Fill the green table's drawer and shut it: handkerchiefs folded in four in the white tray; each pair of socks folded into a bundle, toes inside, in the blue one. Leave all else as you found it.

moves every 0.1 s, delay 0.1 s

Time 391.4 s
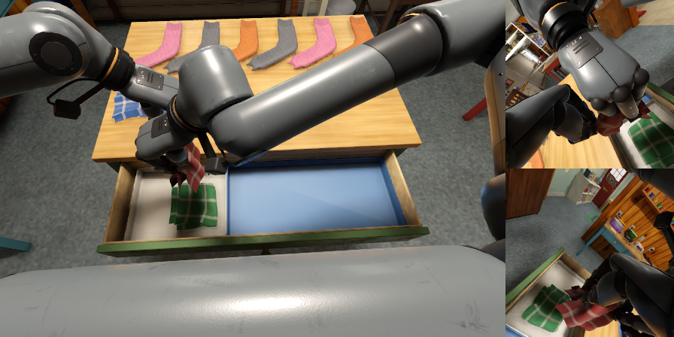C563 R466598306500600508400500495000t515536625i524552625m506552627r486543556e578536321 L465595328500600503400500494000t515464624i524451625m506452624r486457556e378536266 E497563

R516488512 L516488511
R516489512 L516488512
R516489512 L516489511
R516490512 L515490512
R515491512 L515491512
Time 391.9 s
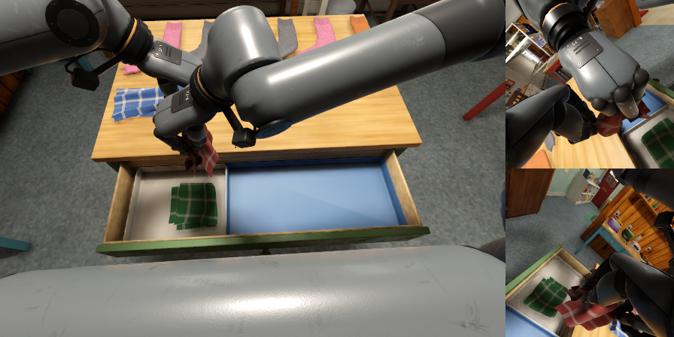C563 R475591313499600509400500495000t515536625i524552625m506552627r486543556e589529315 L475588335500600504400500494000t515464624i524451625m506452624r486457556e382538278 E497563

R515492512e513489490 L515492512
R515492512 L514493512
R514493512 L513494511
R513494512 L513494511
R512495511 L513495511
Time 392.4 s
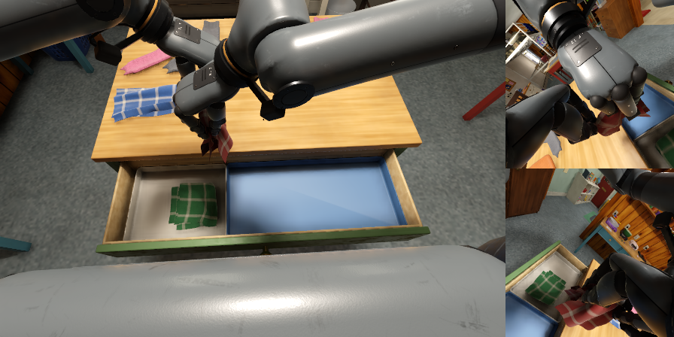C563 R483587319499600508400500495000t515536625i524552625m506552627r486543556e596525310 L482584341500600504400500494000t515464624i524451625m506452624r486457556e388540287 E497563

R512496510 L512495510
R511497509 L510496509
R509497508 L509497508
R506498505 L506498505
hold
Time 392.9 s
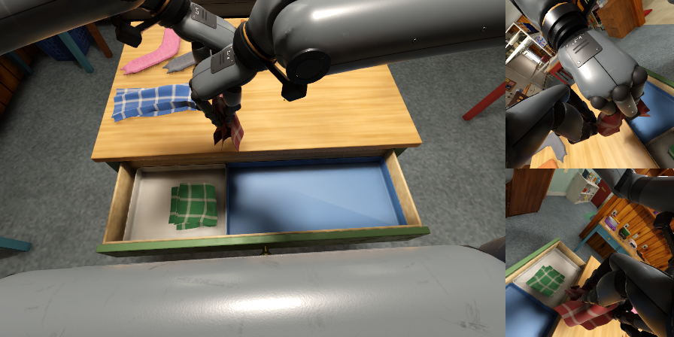C563 R488585324500600508400500495000t515536625i524552625m506552627r486543556e600525307 L488582346500600504400500494000t515464624i524451625m506452624r486457556e392541292 E497563

hold
hold
hold
hold
hold
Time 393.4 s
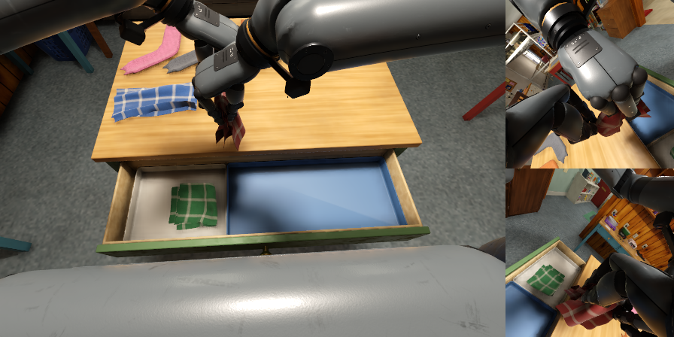C563 R489585324500600508400500495000t515536625i524552625m506552627r486543556e600525307 L488582346500600504400500494000t515464624i524451625m506452624r486457556e392541293 E497563

hold
Rt502513496i500495498m500494496r500500501
Rt502499498i501508500m500508498r500499505
Rt501485498i502519500m500521499r500498507
Rt501481499i502521499m500518499r500499506
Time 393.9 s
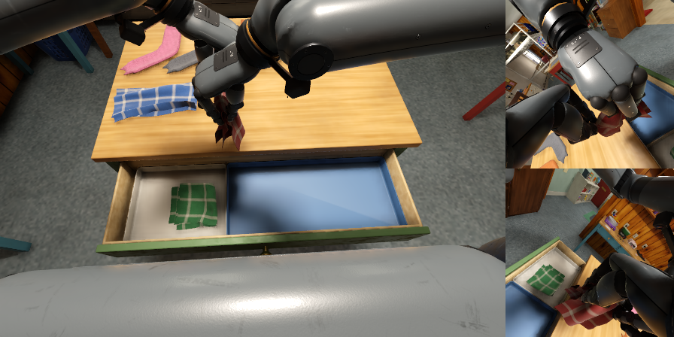C563 R489585324500600508400500495002t516537624i524555625m506556625r487542559e600525307 L488582346500600504400500494000t515464624i524451625m506452624r486457556e392541293 E497563

Ri502517499m500516499r500499506
Rm500507499
Ri500503500
hold
hold
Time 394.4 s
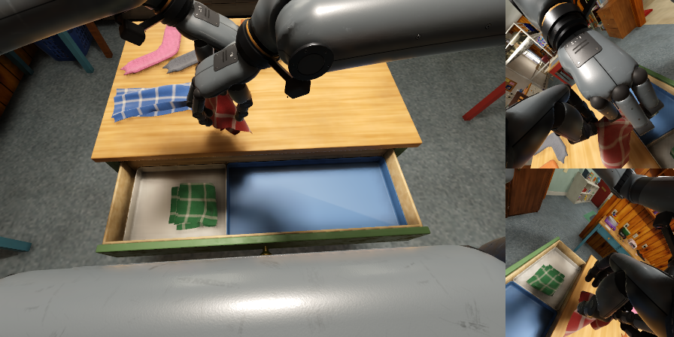C563 R489585324500600508400500495040t517518624i526575625m506575625r487540566e600525307 L488582346500600504400500494000t515464624i524451625m506452624r486457556e392541293 E497563

hold
R501494498
R503486495t500501500
R505482493
R507483493
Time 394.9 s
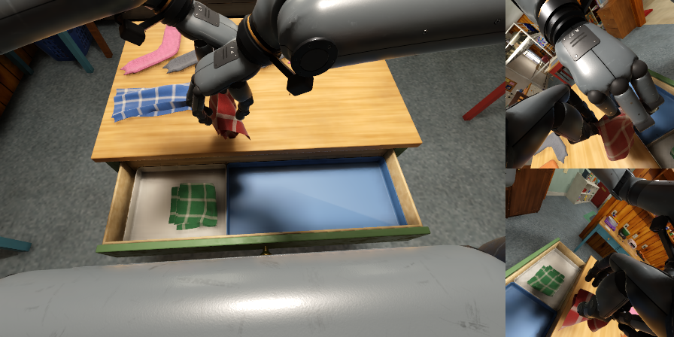C563 R490581323500600508400500495040t517518624i526575625m506575625r487540566e602523305 L488582346500600504400500494000t515464624i524451625m506452624r486457556e392541293 E497563

R510489497
R514496501501501500500
R520499504501502500500
R525500506501502500500e518496479
R525501506501502500500
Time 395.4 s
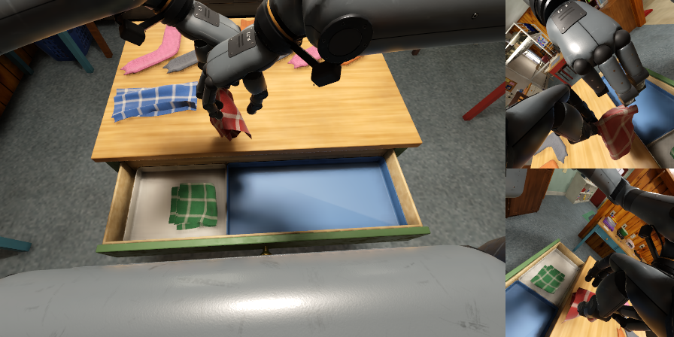C563 R496577323500600509400500496040t517519624i526575625m506575625r487540566e607522299 L488582346500600504400500494000t515464624i524451625m506452624r486457556e392541293 E497563

R519500505501502500500
R514500504
R513501504e510508491
R513501504501501500500e512526494
R519501506501502500500e515535491
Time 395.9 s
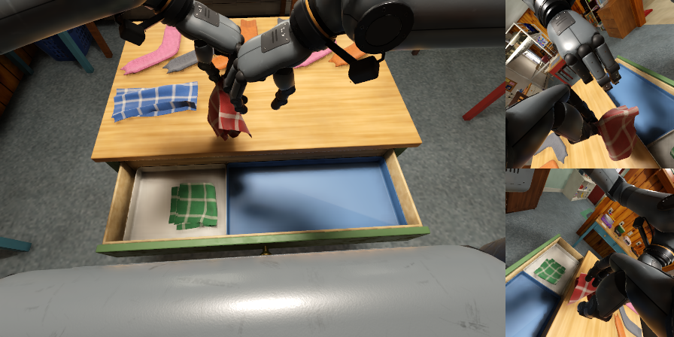C563 R506577325499599511400499499040t517519624i526575625m506575625r487540566e614522291 L488582346500600504400500494000t515464624i524451625m506452624r486457556e392541293 E497563

R530501509501503500500e516521480
R534501512501503500500
R531501512501503500500
R526502514499504500500
R523505517497505500500
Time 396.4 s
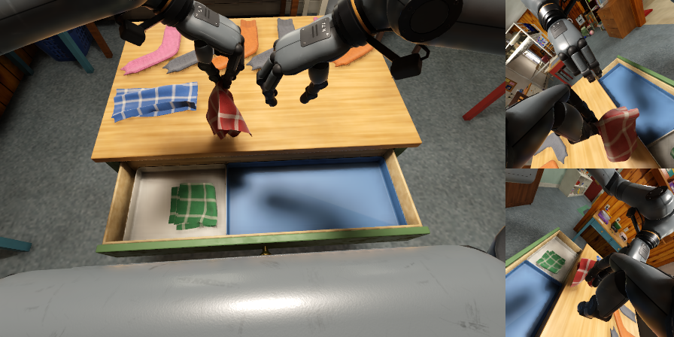C563 R521578331499599513400499504040t517519624i526575625m506575625r487540566e622529279 L488582346500600504400500494000t515464624i524451625m506452624r486457556e392541293 E497563

R521507521496505500500
R519509522496505500500
R517510523496505500500
R515511524496505499500
R512511524496504499500
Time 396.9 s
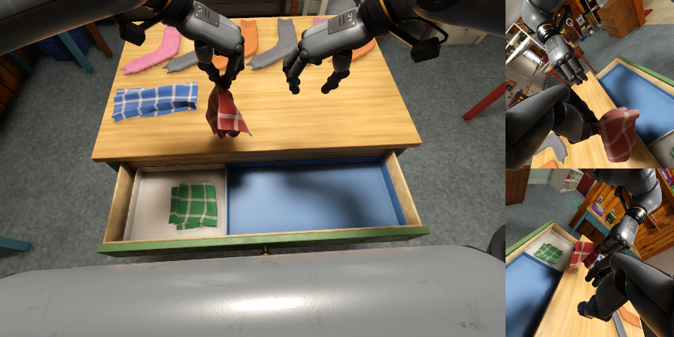C563 R532582343499600505401499513040t517519624i526575625m506575625r487540566e622532280 L488582346500600504400500494000t515464624i524451625m506452624r486457556e392541293 E497563

R510510522497504500500
R509510521498504500500
R508509519498503500500
R505506514499502500500
R502503507
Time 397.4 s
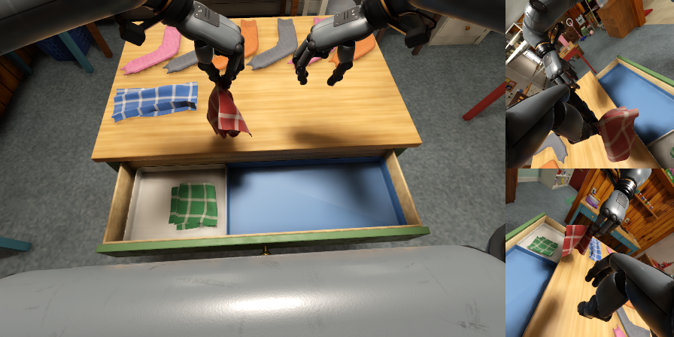C563 R536587353500600500402500519040t517519624i526575625m506575625r487540566e620536285 L488582346500600504400500494000t515464624i524451625m506452624r486457556e392541293 E497563

hold
R500500499500500500500
hold
hold
hold
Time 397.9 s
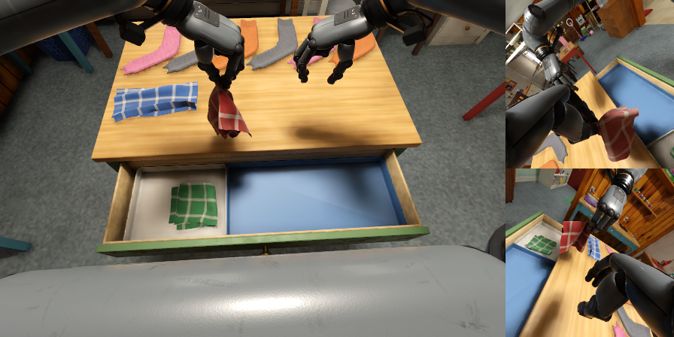C563 R537588355500600500402500520040t517519624i526575625m506575625r487540566e620537286 L488582346500600504400500494000t515464624i524451625m506452624r486457556e392541293 E497563

hold
hold
hold
hold
hold
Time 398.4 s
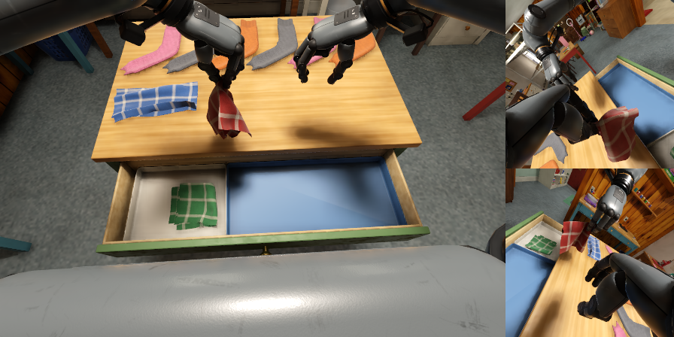C563 R537588355500600500402500520040t517519624i526575625m506575625r487540566e620537286 L488582346500600504400500494000t515464624i524451625m506452624r486457556e392541293 E497563

hold
hold
hold
hold
hold
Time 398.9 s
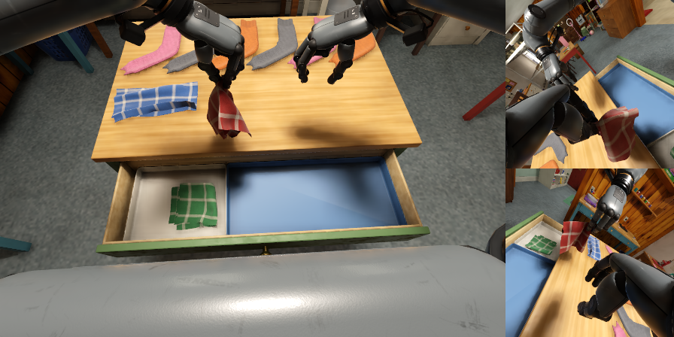C563 R537588355500600500402500520040t517519624i526575625m506575625r487540566e620537286 L488582346500600504400500494000t515464624i524451625m506452624r486457556e392541293 E497563

hold
hold
hold
hold
hold
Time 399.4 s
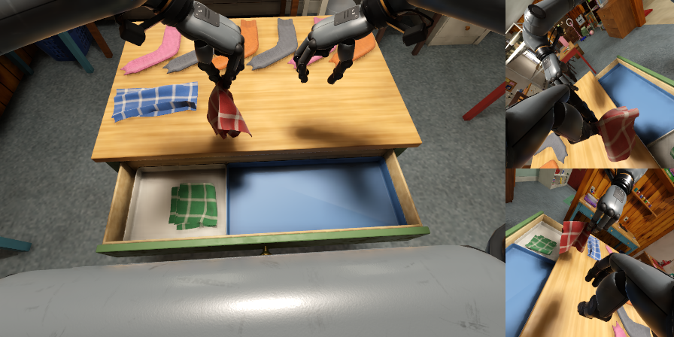C563 R537588355500600500402500520040t517519624i526575625m506575625r487540566e620537286 L488582346500600504400500494000t515464624i524451625m506452624r486457556e392541293 E497563

hold
hold
R495496497502500500500t500499500i500501500m500501500 L500500504
R491493494504499500500 L499499507
R488491492505499500500 L499499510
R486490491506499500500e501491496 L499500512
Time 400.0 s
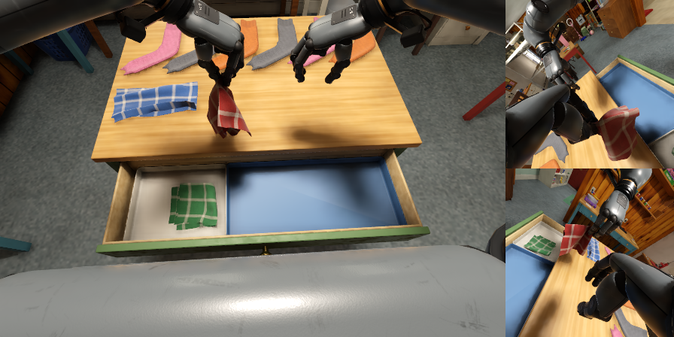C563 R534586353500600504402499519041t517518624i526576625m506576625r487540566e620536285 L488582349500600504400500494000t515464624i524451625m506452624r486457556e393542294 E497563

R483490491507498500500 L499500513
R482490491507498500500 L499499514
R481490491508498500500 L500499515e507497507
R480491491509498500500 L499500516
R479492491509498500500 L499499516
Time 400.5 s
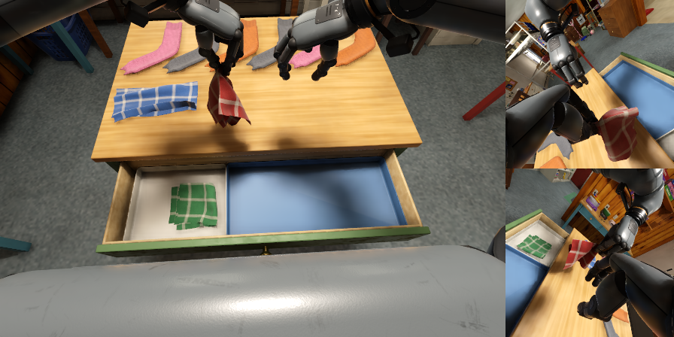C563 R524580348500598519401497516042t517518624i526576625m506576625r487540566e620533285 L487582357500600503400500494000t515464624i524451625m506452624r486457556e397541297 E497563

R477493492509498501500 L499499516
R476495493509497501500 L499499516
R476497493509497500500 L499500515
R476499494509498500500 L499500514
R475500495508498500500 L499500512
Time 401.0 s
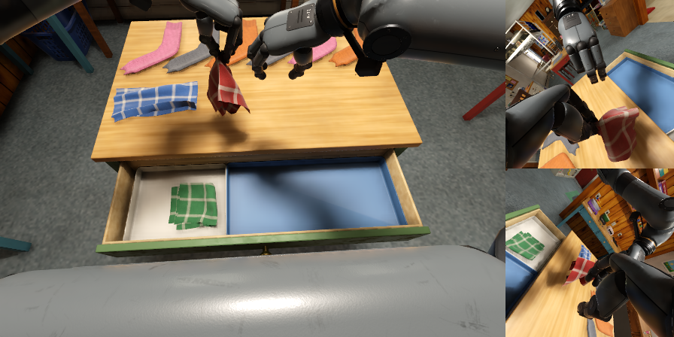C563 R511578345498594535401494511042t517518624i526576625m506576625r487540566e617536290 L487582365500600503400500494000t515464624i524451625m506452624r486457556e401542301 E497563

R475501496507498499500 L500500510
R475501497507498499500 L500500508
R476501498507498500500 L499500505
R476501498507498500500 L500499502
R477501499507498500500
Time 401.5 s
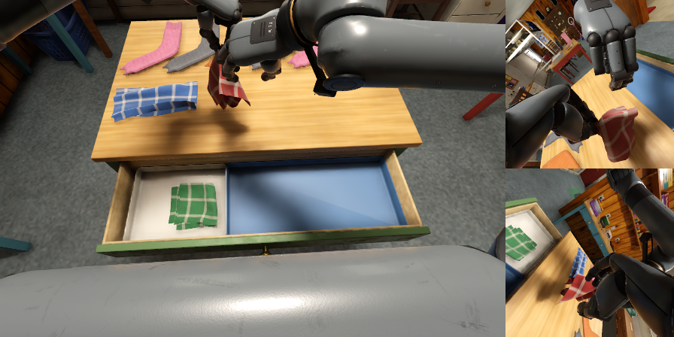C563 R498578344498588547400494506042t517518624i526576625m506576625r487540566e610542300 L487582369500600503400500494000t515464624i524451625m506452624r486457556e403543303 E497563

R479502500506498499500
R480503500506498499500
R482503500505498500500
R484502501504499500500
R486502501504499500500
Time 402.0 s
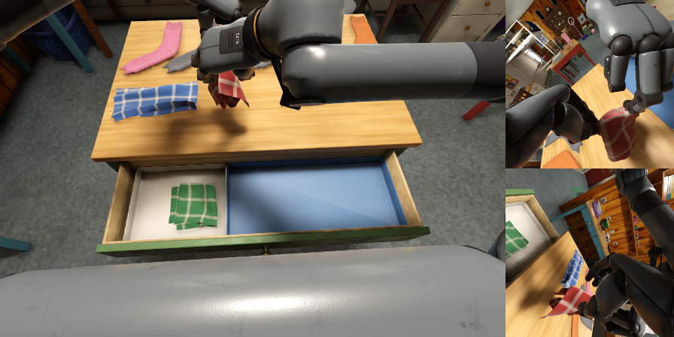C563 R488579345497583555400495502042t517518624i526576625m506576625r487540566e602548308 L487582369500600504400500494000t515464624i524451625m506452624r486457556e403543303 E497563

R492501500
hold
R500500500
hold
hold
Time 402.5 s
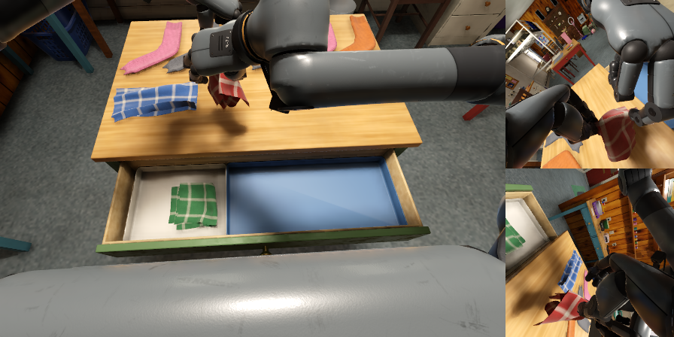C563 R485579345496582557400495502042t517518624i526576625m506576625r487540566e600549309 L487582369500600504400500494000t515464624i524451625m506452624r486457556e403543303 E497563

hold
hold
hold
hold
hold
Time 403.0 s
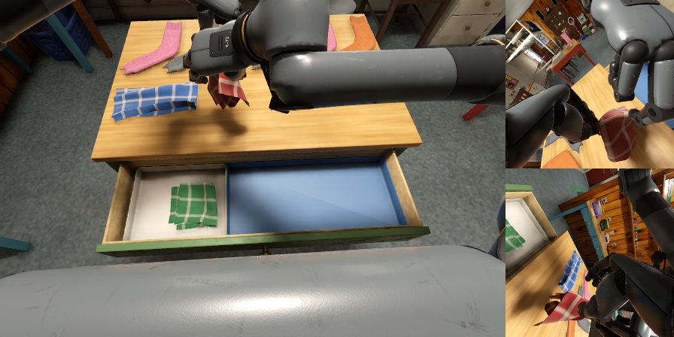C563 R485579345496582557400495502042t517518624i526576625m506576625r487540566e600549309 L487582369500600504400500494000t515464624i524451625m506452624r486457556e403543303 E497563

hold
hold
hold
hold
R501499500
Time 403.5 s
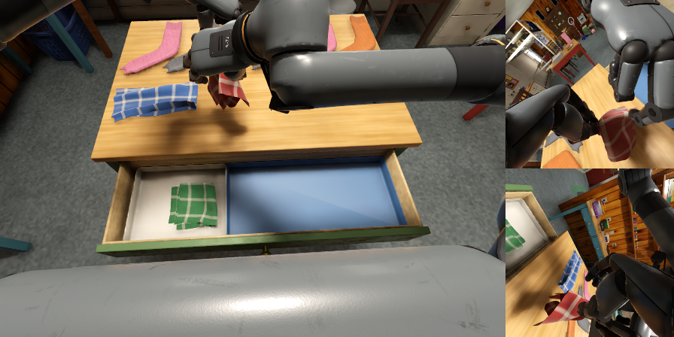C563 R485579345496582557400495502042t517518624i526576625m506576625r487540566e600549309 L487582369500600504400500494000t515464624i524451625m506452624r486457556e403543303 E497563

R507498500499503501500 L500500500500497499500
R514497499497506503500e513495490 L501500500499494499500
R520497499496508504500 L501500499499493499500
R521496499496508504500 L501499499500492499500
R520496499496508504500 L501500500500492499500
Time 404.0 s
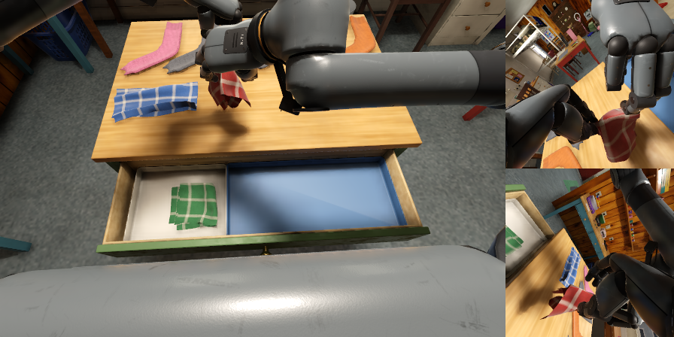C563 R493578345498585553401490512042t517518624i526576625m506576625r487540566e606548304 L487582369501600503401501484000t515464624i524451625m506452624r486457556e401543301 E497563

R517497499496507504500e511523486 L501500500499492500500
R516497499496507504500e497567487 L501500500499492500500
R519498501495509504500e478600483 L501500501499492499500
R523498503495510504500e460604477 L501500501499491499500
R524499503495512504500e448590474 L501500500499490499500
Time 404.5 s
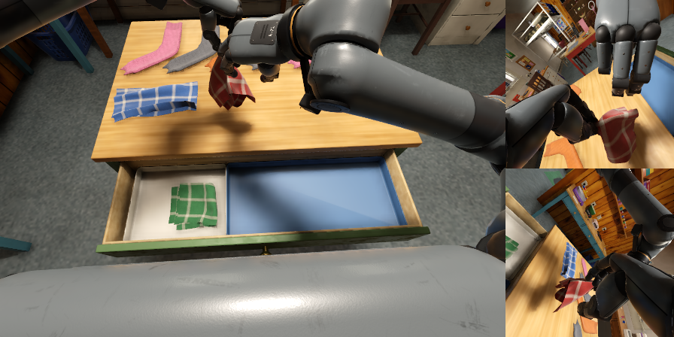C563 R502576344497589546405483527042t517518624i526576625m506576625r487540566e601582294 L488582369501600501405502468000t515464624i524451625m506452624r486457556e399542300 E497563

R524499502494513505500e442570475 L501499499500488499500
R522499502493513505500e450547479 L501499500500487498500
R519500502492513506500e464527486 L502499500499487498500
R517500503491512507500e477515490 L502500500498487499500
R516500504490511509500 L502500500499486499500
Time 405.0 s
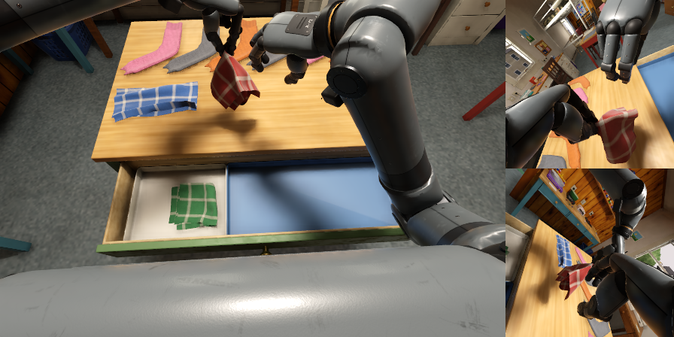C563 R514575345495594534417477550042t517518624i526576625m506576625r487540566e579606283 L489582369504600500415503447000t516464624i524451625m506452624r486457556e398540298 E497563

R515500505490510510500 L502500500499486499500
R514500506489509510500 L502500500499486499500
R513500507489509511500 L502499501499485498500
R513500509489509511500 L502500500499485498500
R513501509489510511500 L502501500499485499500e500497500
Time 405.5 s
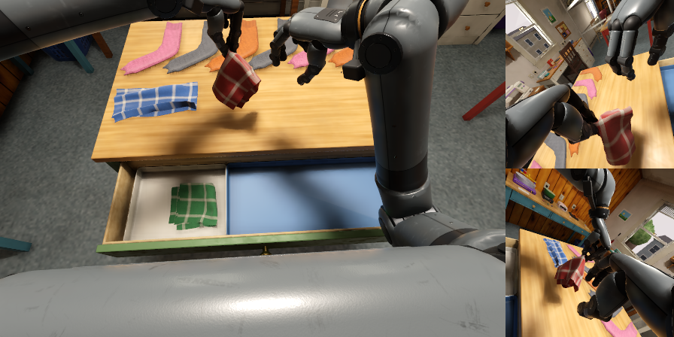C563 R520576348480597517432474569042t517518624i526576625m506576625r487540566e575608281 L490582369506600499433504426000t516464624i524451625m506452624r486457556e397540298 E497563

R512501509489510511500 L502500500499485499500
R511501510489509511500 L502499500499486499500
R510501511489509511500 L502500500499486498500
R508502511490509511500 L502500500499486498500
R507502511490509511500e496501501 L501500500499486499500
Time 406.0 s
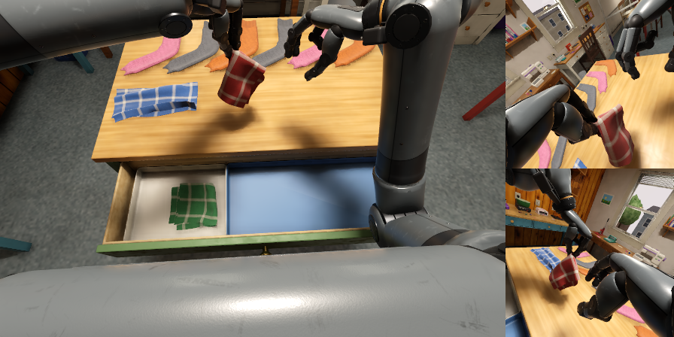C563 R525576354462592502450478584042t517518624i526576625m506576625r487540566e570610281 L491582369509600499455503411000t516464624i524451625m506452624r486457556e398540298 E497563

R506501511490509510500e504499501 L501500500499486499500
R505501511490509510500e504499501 L502500500499486499500
R504502510490509510500e498500501 L502500500499487499500
R502502510491508510500e499501500 L502500500499487499500
R500502510492509508500e507499499 L501500500499488499500
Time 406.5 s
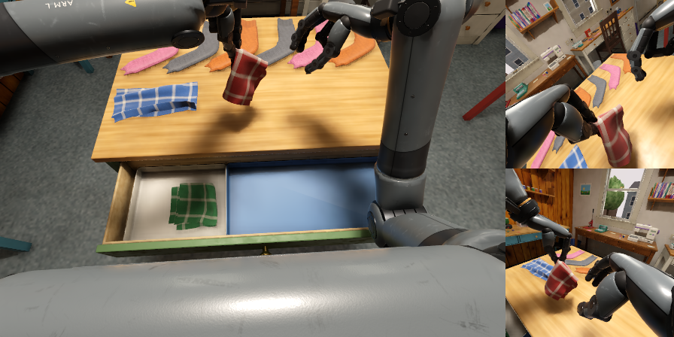C563 R527577359446584493467486593042t517518624i526576625m506576625r487540566e570609282 L492582369511599500477502403000t516464624i524451625m506452624r486457556e399541300 E497563

R498502510493511506500e505500499 L502500500499489499500
R494503510494511505500e497501499 L502499500499489499500
R490503510495511504500 L501499500499489499500
R488504511496510503500 L501499500499490499500
R488504511496510503500 L501500500499491500500
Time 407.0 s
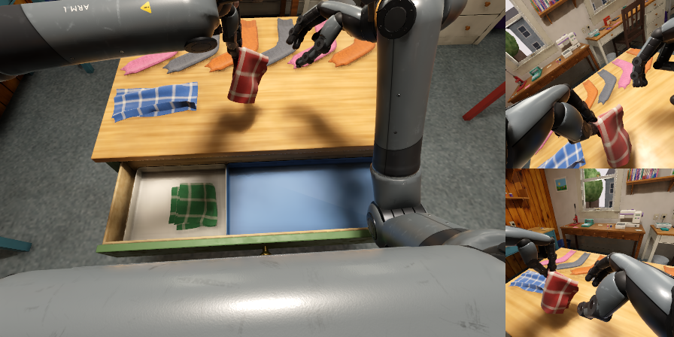C563 R523578365436577496488496599042t517518624i526576625m506576625r487540566e569609282 L493582369513599500500500400000t516464624i524451625m506452624r486457556e403541303 E497563

R489504510496509503500 L501500500499492500500
R489503508497508503500e499500501 L501500500500493499500
R493502505 L500500500500496500500
hold
R500500500500501500500
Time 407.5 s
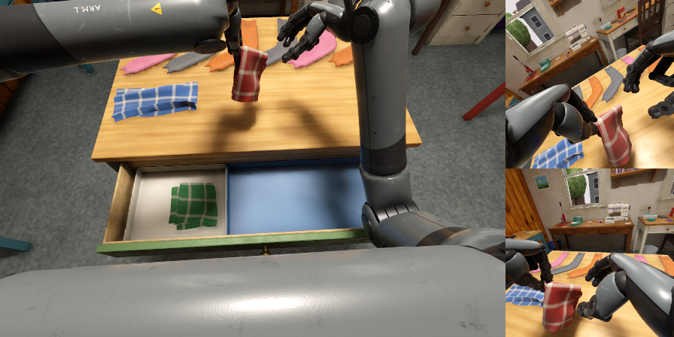C563 R519579369433574499499500600042t517518624i526576625m506576625r487540566e568609282 L493582369513599501509500400000t516464624i524451625m506452624r486457556e405541304 E497563

hold
hold
hold
hold
hold
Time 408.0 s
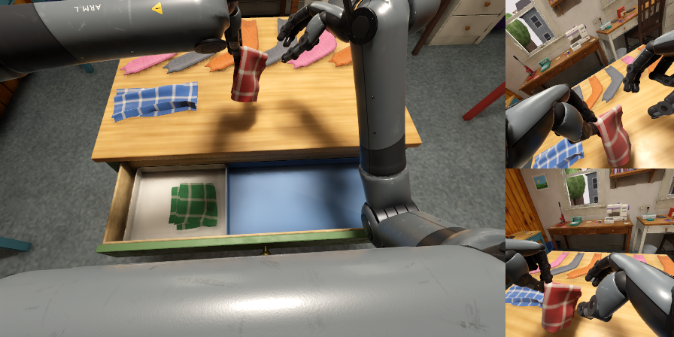C563 R519579369433574500500500600042t517518624i526576625m506576625r487540566e568609282 L493582369513599501509500400000t516464624i524451625m506452624r486457556e405541304 E497563

L500500500500499499500
hold
L500500500500500500500
hold
hold
hold
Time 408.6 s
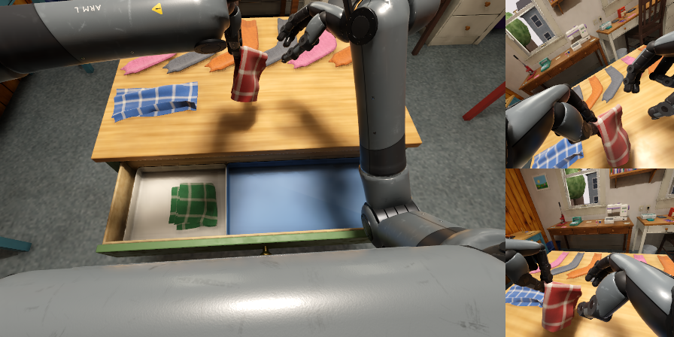C563 R519579369433574500500500600042t517518624i526576625m506576625r487540566e568609282 L493582370514599501510500400000t516464624i524451625m506452624r486457556e405542304 E497563

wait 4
R499500504500496500500
R498499509500493500500
R498499512500491500500
R498500513500490500500 L500500500
R496500512500488500500
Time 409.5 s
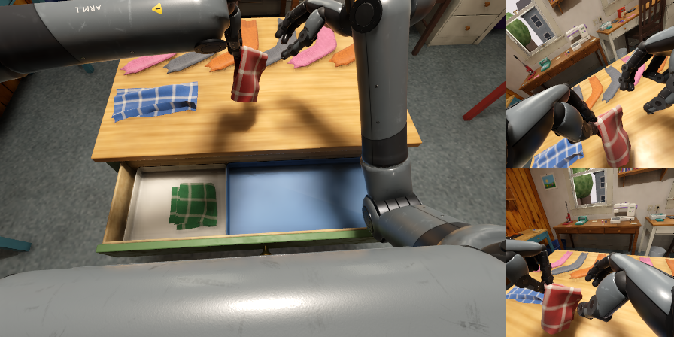C563 R518579372434574492489500599042t517518624i526576625m506576625r487540566e569606288 L493582370514599501510500400000t516464624i524451625m506452624r486457556e405542304 E497563

R495499511501487500500
R495499510501487500500
R494500508501486500500
R492500507501485500500
R492500505500485499500
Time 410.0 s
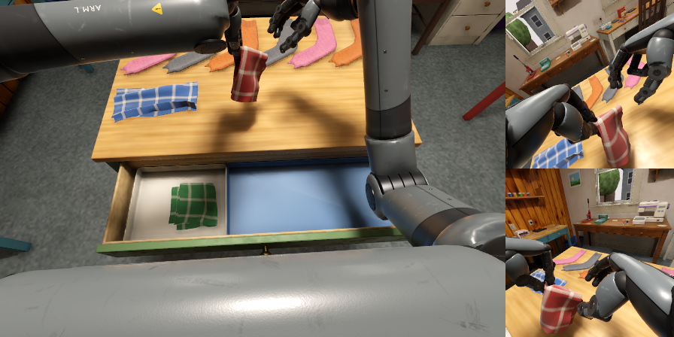C563 R515580377438575476464500593042t517518624i526576625m506576625r487540566e569599297 L493582369514599501510500400000t516464624i524451625m506452624r486457556e405542304 E497563

R491500503500485499500
R490501502501485500500
R490501502501485500500
R490501501500486500500
R490502499500489499500
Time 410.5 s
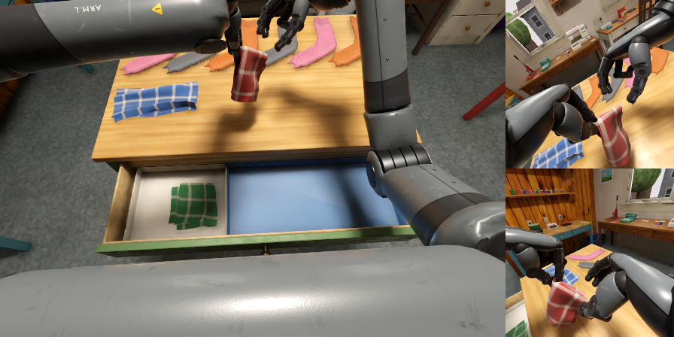C563 R510580378448576460439500579042t517518624i526576625m506576625r487540566e567592305 L493582369514599501510500400000t516464624i524451625m506452624r486457556e405542304 E497563

R490505497501492499500
R489511494501495500500
R489516491
R490518489
R491516490
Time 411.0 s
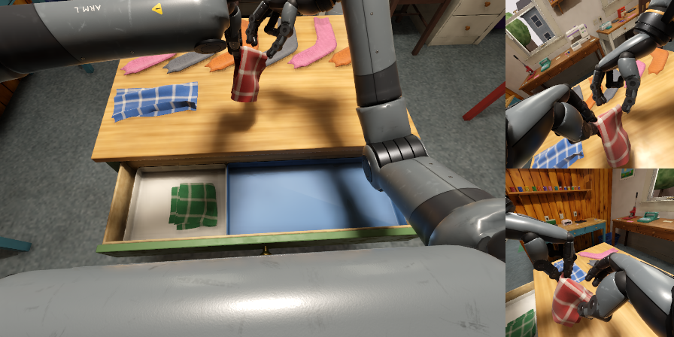C563 R505586375453576455431500572042t517518624i526576625m506576625r487540566e565594303 L493582369514599501510500400000t516464624i524451625m506452624r486457556e405542304 E497563

R495510494
hold
hold
hold
hold
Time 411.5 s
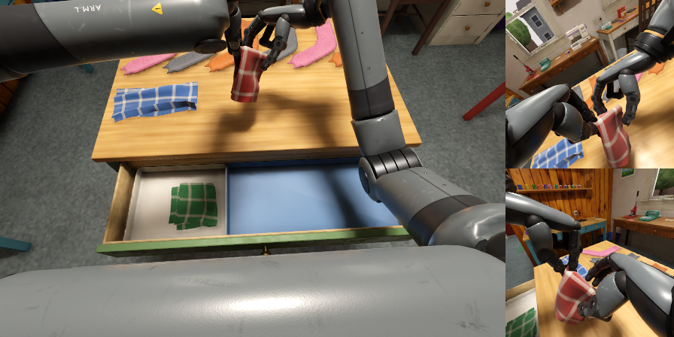C563 R503589373453576456431500573042t517518624i526576625m506576625r487540566e565596301 L493582369514599501510500400000t516464624i524451625m506452624r486457556e405542304 E497563

hold
hold
hold
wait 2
Rt500505500i500496500m500496500
Rt500506500i500495500m500495500
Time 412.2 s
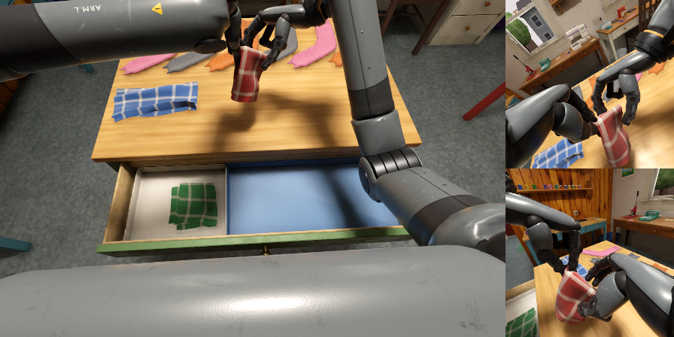C563 R503589373453576456431500573042t517518624i526576625m506576625r487540566e565596301 L493582369514599501510500400000t516464624i524451625m506452624r486457556e405542304 E497563

Ri500495500m500495500
Rt500505500i500495500m500495500
Rt500504500i500495500m500495500
Rt500504500i500495500m500495500
Rt500504500i500495500m500495500
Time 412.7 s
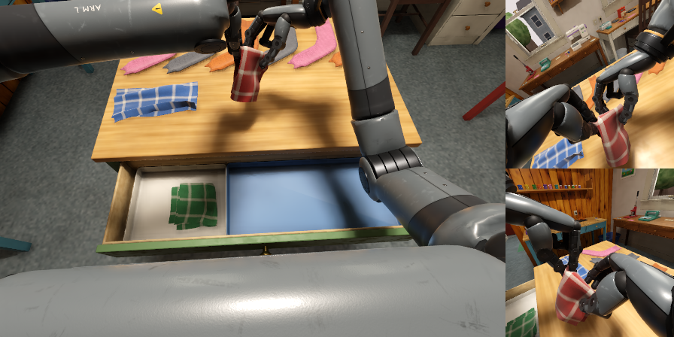C563 R503589373453576456431500573027t517525624i526569625m506569625r487540566e565596301 L493582369514599501510500400000t516464624i524451625m506452624r486457556e405542304 E497563

Rt500504500i500495500m500495500
Rt500505500i500495500m500495500
Rt500505500i499495500m500495500
Rt500505500i499495500m500495500
Rt500505500i499494500m500495500
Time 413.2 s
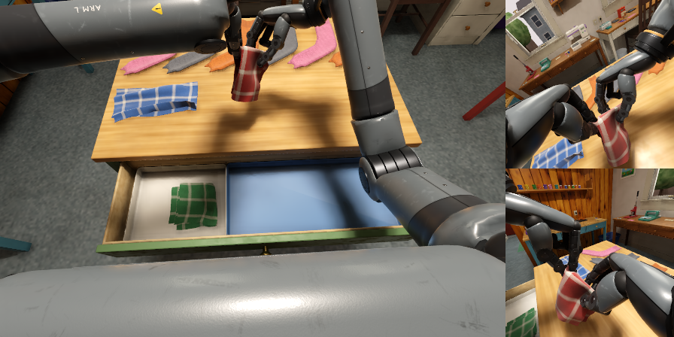C563 R503589373453576456431500573013t517532624i525562625m506561625r487540566e565596301 L493582369514599501510500400000t516464624i524451625m506452624r486457556e405542304 E497563

Rt500505500i499494500m500495500
Rt500505500i499494500m500495500
Rt500506500i499494500m500495500
Rt500506500i499493499m500494500
Rt500508499m500494499
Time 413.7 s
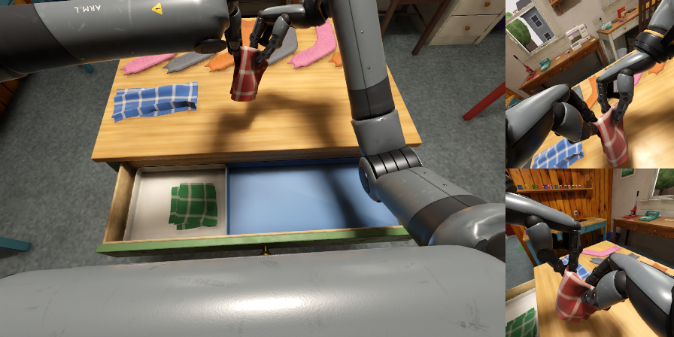C563 R503589373453576456431500573001t516537625i524554626m506554625r487540566e565596301 L493582369514599501510500400000t516464624i524451625m506452624r486457556e405542304 E497563

Rt501507498m500497498
Rt502518495i499490497m500492496r500500499
Rt503526490i499486494m500488493r500500497
Rt504531487i499483493m500485492
Rr500500497
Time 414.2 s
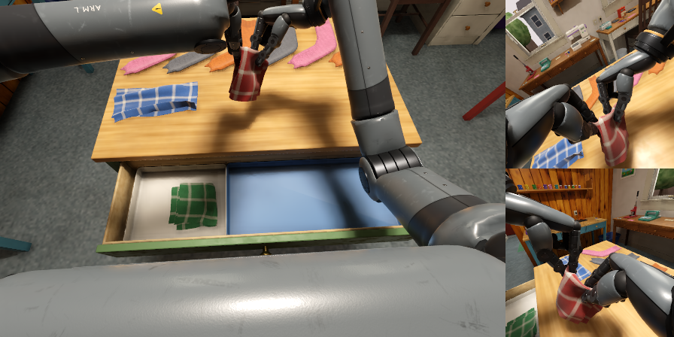C563 R503589373453576456431500573000t516538625i524553626m506554626r487541565e565596301 L493582369514599501510500400000t516464624i524451625m506452624r486457556e405542304 E497563

Rr500500497
hold
Rr500500497
hold
Rr500501497
hold
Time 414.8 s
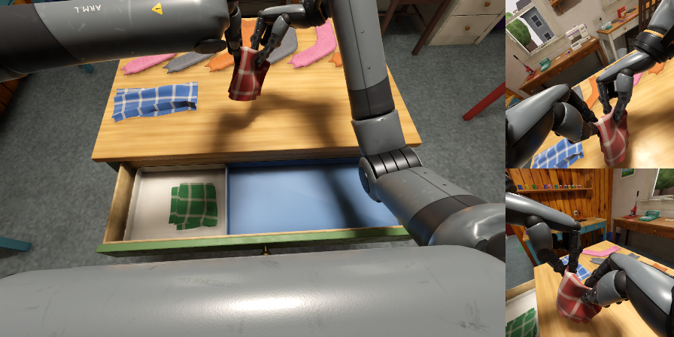C563 R503589373453576456431500573000t517538625i524552626m506552625r487541559e565596301 L493582369514599501510500400000t516464624i524451625m506452624r486457556e405542304 E497563

Rr500501498
Rr500501498
hold
Rr500501499 Lt503483494i500506498m500503497r500500502
Lt502502499i501488501m500485500r500502506
Lt501517500i502475500m500474501r500501507
Lt501522500i502476500m500478500r500500507
Li502483499m500483500r500501505
